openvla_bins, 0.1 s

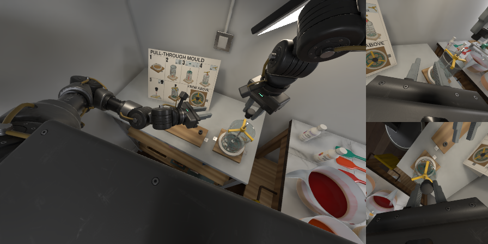R 242 -33 475, 0 51 86, -50 -75 44, 29. L 102 -43 585, 86 -14 49, 43 71 -56, 33. Base. Head 21 59. Camera 705, 0 -51 -86

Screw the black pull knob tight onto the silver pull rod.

132 128 128 128 126 123 0 135 139 120 134 139 133 77 128 128 128 128 128
